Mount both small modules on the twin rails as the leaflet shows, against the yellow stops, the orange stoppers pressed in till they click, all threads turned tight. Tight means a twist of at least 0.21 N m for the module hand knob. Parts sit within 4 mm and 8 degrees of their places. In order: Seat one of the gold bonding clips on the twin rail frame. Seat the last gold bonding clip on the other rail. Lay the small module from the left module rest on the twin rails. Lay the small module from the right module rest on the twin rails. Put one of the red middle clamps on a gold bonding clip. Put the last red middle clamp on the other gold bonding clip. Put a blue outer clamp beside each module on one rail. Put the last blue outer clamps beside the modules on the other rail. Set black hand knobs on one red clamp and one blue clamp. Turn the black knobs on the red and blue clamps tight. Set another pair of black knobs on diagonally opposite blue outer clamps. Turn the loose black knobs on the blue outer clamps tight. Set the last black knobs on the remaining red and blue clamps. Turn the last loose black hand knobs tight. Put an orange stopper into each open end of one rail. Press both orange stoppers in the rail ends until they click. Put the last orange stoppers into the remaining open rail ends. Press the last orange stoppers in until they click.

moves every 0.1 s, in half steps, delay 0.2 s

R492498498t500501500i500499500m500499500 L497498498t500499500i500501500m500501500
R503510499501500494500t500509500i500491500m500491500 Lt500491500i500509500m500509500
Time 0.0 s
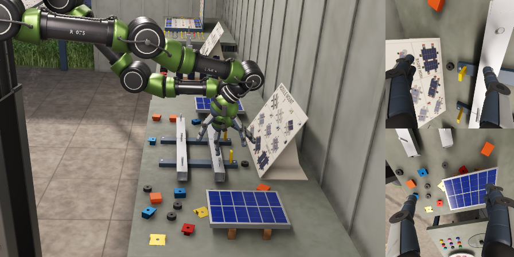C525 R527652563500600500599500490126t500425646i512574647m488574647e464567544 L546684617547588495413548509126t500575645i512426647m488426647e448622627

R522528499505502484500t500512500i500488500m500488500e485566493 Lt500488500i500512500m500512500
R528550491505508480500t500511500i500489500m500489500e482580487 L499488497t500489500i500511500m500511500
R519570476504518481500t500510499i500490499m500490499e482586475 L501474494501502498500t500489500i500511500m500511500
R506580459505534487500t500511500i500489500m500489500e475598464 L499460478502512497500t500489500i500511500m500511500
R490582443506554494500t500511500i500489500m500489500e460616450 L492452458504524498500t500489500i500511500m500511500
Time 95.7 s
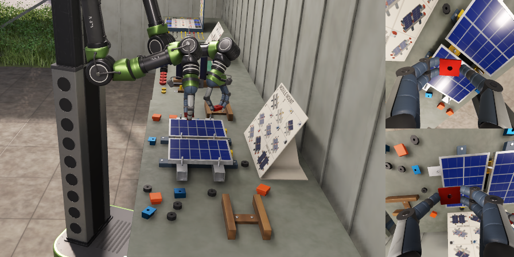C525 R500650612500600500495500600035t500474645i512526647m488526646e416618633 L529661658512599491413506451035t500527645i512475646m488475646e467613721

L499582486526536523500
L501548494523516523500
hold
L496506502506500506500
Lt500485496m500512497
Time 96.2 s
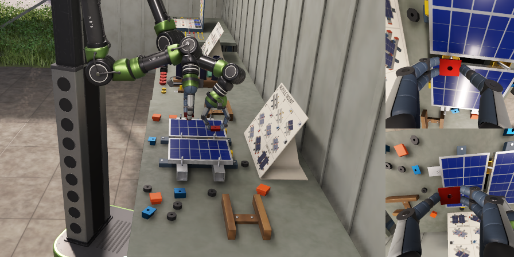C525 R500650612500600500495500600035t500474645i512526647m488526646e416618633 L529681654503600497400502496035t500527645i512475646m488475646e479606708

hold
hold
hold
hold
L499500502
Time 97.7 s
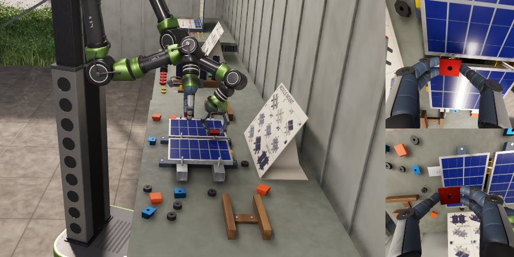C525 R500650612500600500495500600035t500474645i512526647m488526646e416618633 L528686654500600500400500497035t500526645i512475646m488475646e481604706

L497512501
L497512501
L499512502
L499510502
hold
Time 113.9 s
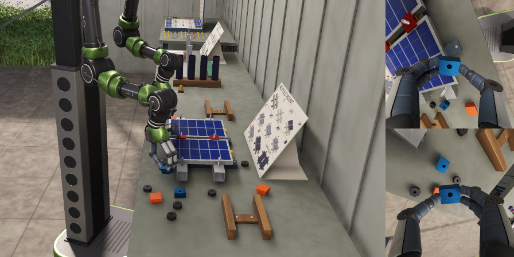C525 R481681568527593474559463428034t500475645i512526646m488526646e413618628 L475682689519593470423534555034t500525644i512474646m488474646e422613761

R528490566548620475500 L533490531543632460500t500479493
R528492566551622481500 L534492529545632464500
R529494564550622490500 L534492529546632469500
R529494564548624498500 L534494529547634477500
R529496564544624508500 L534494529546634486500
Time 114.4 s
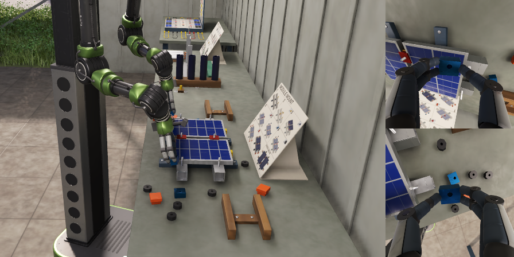C525 R487679583523596483465492407034t500475645i512526646m488526646e405618635 L482680697520595477522519596034t500525644i512474646m488474646e426612767

R530496562538624514500 L534496529544636496500
R529500561532622517500 L534498529540634503500
R526502558525612517500 L532500528534626509500
R522506548516592512500 L528504524524604510500
R516508535509564505500 L520504517515576509500
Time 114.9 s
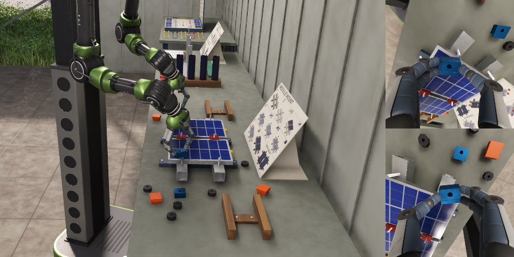C525 R493679595505600495408503461034t500475645i512526646m488526646e401618637 L488680702508599492589497545034t500525644i512474646m488474646e422611770

R508506519503536502500 L511502509509544505500
hold
hold
L499500502
hold
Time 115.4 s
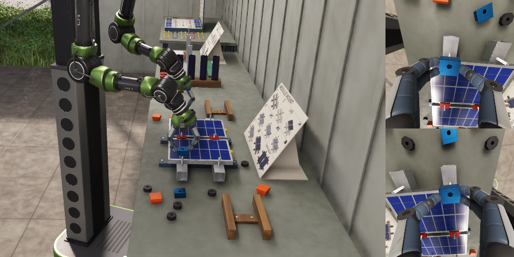C525 R495680601500600500400500497034t500475645i512526646m488526646e400618637 L492680705500600500600500503034t500525644i512474646m488474646e415610766

hold
hold
hold
Rt500521493i500480494m500480494
hold
R498500499
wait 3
R499500502
R499504502500502500500 L499504502
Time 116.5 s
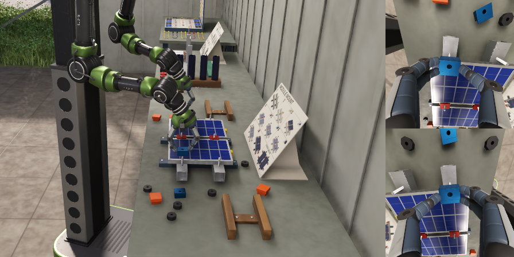C525 R495680601500600500400500497034t500475645i512526646m488526646e400618637 L492681705500600500600500503034t500525644i512474646m488474646e415610766

R499510502 L498508503
R499512502 L498512503
R497512501 L498512503
R497512501 L499514502
R498514499 L498512499
R498514499 L498512499
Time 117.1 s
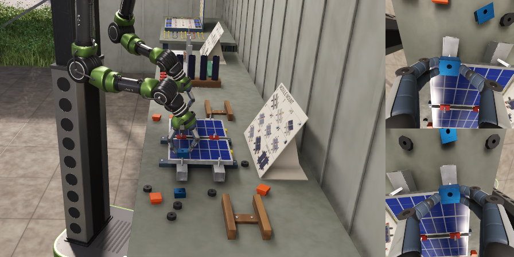C525 R495682601500600500400500498034t500475645i512526646m488526646e400618637 L492682706500600500600500503034t500525644i512474646m488474646e415610766

R498512499 L497512501
R498512499 L499514502
R498512499 L499514502
R498514499 L499514502
R498514499 L497512501
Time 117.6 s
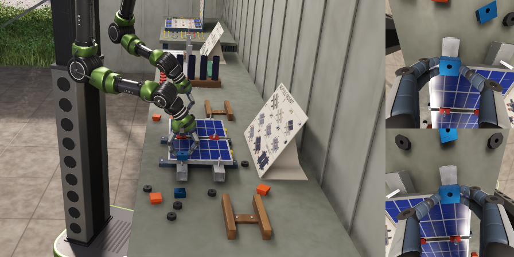C525 R495685601500600500400500498034t500475645i512526646m488526646e400618637 L492686706500600500600500503034t500525644i512474646m488474646e415610766

R500514500 L497512501
R500512500 L499512502
R500512500 L499514502
R498512499 L499512502
L499510502
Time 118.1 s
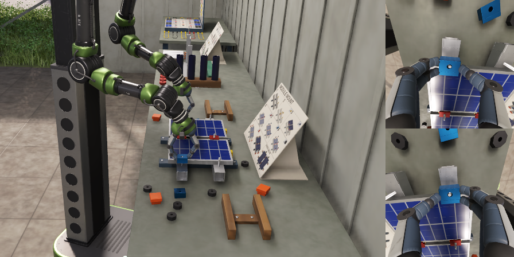C525 R495688601500600500400500498034t500475645i512526646m488526646e401618636 L492689706500600500600500503034t500525644i512474646m488474646e416610765

Lt500480494i500520494m500520494
hold
R498500499
hold
hold
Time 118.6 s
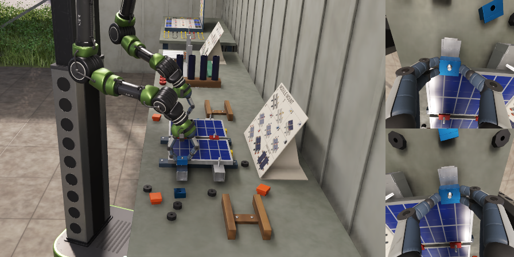C525 R495690601500600500400500498034t500475645i512526646m488526646e401618636 L492690706500600499600500503034t500526645i512475646m488475646e416611765

R500500500t500512497i500489497m500489497 Lt500488497i500510497m500510497
Rt500501500i500499500m500499500 Lt500499500i500501500m500501500
Rt500499500i500501500m500501500 Lt500501500i500499500m500499500
Rt500498500i500503500m500503500 Lt500502500i500497500m500497500
Rt500497500i500504500m500504500 Lt500503500i500497500m500497500
Rt500493500i500507500m500507500 Lt500507500i500493500m500493500
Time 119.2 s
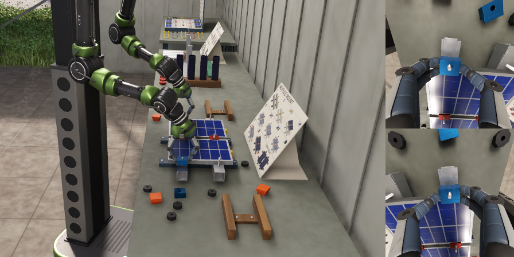C525 R495690601500600500400500498038t500473645i512527647m488527647e401618636 L492690706500600500600500503038t500528645i512473646m488473646e416611765

Rt500489500i500509500m500509500 L498498499t500510500i500490500m500490500
Rt500491500
hold
hold
Lt500501500
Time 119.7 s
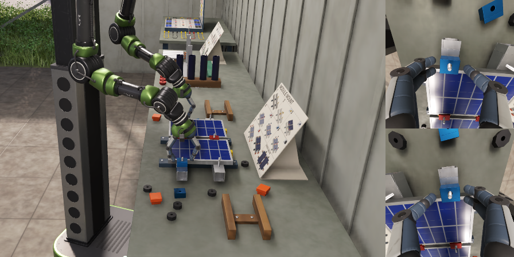C525 R495690601500600500400500498057t500462645i512536647m488536647e401618636 L492690706500600500600500503057t500538645i512463646m488464646e416611765

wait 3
R497494501 L497496501
R497486501 L497488501
R497480501 L499480502
R497478501 L500476500
R497482501 L500480500
R500488500
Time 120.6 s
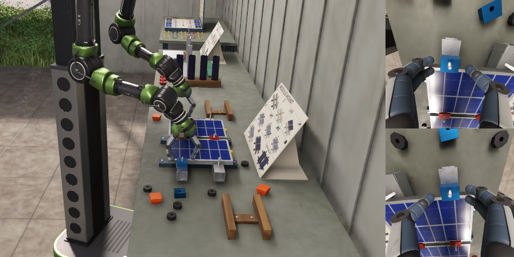C525 R495688601500600500400500498059t500461645i512537646m488537647e400618637 L492688706500600500600500503059t500539645i512462646m488462646e416610765

hold
hold
hold
hold
R500496496498478499500t500494500i500506500m500506500 L498490503500496500500t500506500i500494500m500494500
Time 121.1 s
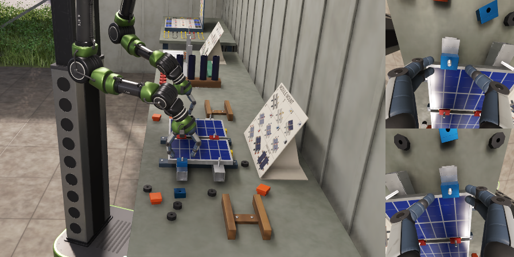C525 R495686601500600500400500498059t500461645i512537646m488537647e400618637 L492686706500600500600500503059t500539645i512462646m488462646e415610766

R503492488498452496500 L501482505500488500500
R512490477494418494500 L506480513500476500500
R521492466492390490500 L512482519500462500500
R530494457487370487500 L518484525502448501500
R535496453482362487500 L522488529502436501500
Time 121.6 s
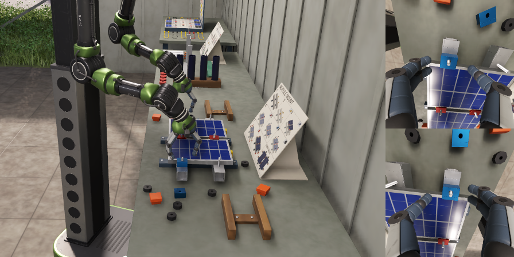C525 R496685598502600498405501468069t500456645i512543647m488543647e403618636 L492684707500600500599500512070t500544645i512457646m488457646e415610765

R533500452479360488500 L523492532502428501500
R530506453476360493500 L525496536500422500500
R528510454473360495500 L525496536500422500500
R527512455469360500500 L524498538500422500500
R523512458466360503500 L524500538502422501500
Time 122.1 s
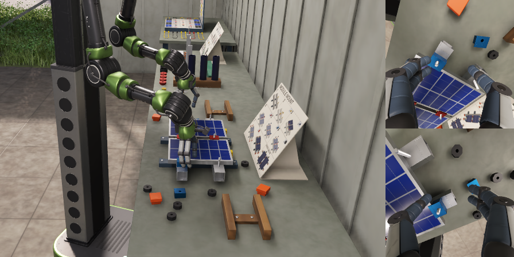C525 R503686588515599492476496403070t500456645i512543646m488543647e419617625 L497682714500600499582501557071t500544645i512457646m488457646e417612760

R517512459465360507500 L524504538502422501500
R511510462466362510500 L524506538502422501500
R505508464466362514500 L524508538502422501500
R498504468467362520500 L524508538503422499500
R490500473468362523500 L524512538503422499500
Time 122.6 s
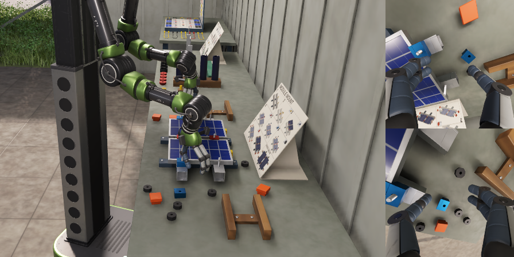C525 R508689579523596487569475433070t500456645i512543646m488543647e433613617 L503683721500600499538501593071t500544645i512457646m488457646e422615751

R483496478471362525500 L524516538501422498500
R474494482475362527500 L524520538500422500500
R469494486478362529500 L522524537500426500500
R466496487481362531500 L520530533502434501500
R464500490487360530500 L517540526502446501500
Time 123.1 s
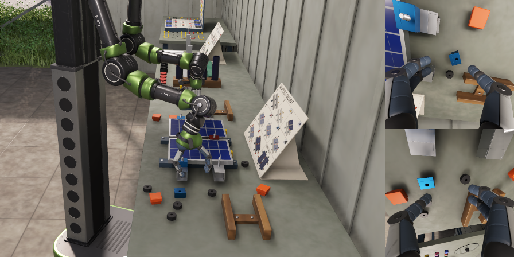C525 R505689573520597490594484529070t500456645i512543646m488543647e435613620 L508686729500600500481500598071t500544645i512457646m488457646e430618743

R460506492492360528500 L512548519500460500500
R458516496498364527500 L506546513500476500500
R460526497502372524500 L501536505500488500500
R467536497503400518500 L499522502
R479542497503428511500 L500510500
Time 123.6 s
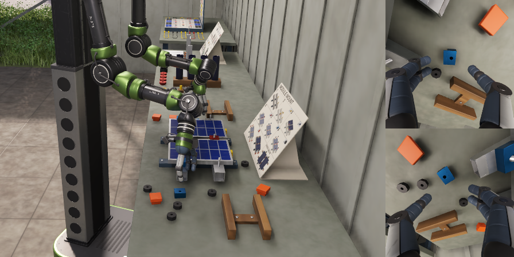C525 R498690571506600497526501596070t500456645i512543646m488543647e424617626 L511695734500600500450500587071t500544645i512457646m488457646e438618739

R488532497
R495518501500482500500
hold
hold
hold
